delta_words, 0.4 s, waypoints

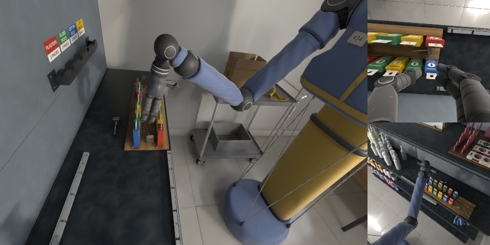R -87 419 548, -21 98 -3, 16 0 -99, 33, tips 0 -28 176, 15 27 178, -15 27 178. Base. Camera 583, 9 63 77, 99 -14 0

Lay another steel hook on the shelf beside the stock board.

R right 17 down 73 away 3 tipaway 2 cw 1 tipright 10t500499500i500500500m500500500 B500500500
